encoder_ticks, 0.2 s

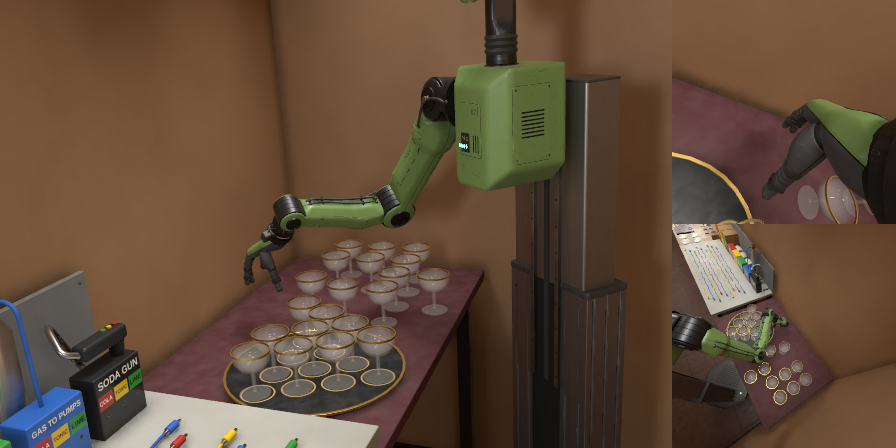R joints 6 34 97 -87 66, 475 -442 143, -1 0 -100, 43 -90 0, 93, tips 15 -7 124, 24 101 126, 6 101 125, -10 40 66. Torso joints 821. Base. Camera 939 1219 774, -36 -89 -28, -91 40 -8
2118,2430,3152,1057,2793,93,15,-7,124,24,101,126,6,101,125,-10,40,66,821,0,0,2048

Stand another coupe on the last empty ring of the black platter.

2113,2432,3157,1055,2796,93,15,-7,125,24,101,126,6,101,125,-10,40,66,821,-32,1,1995
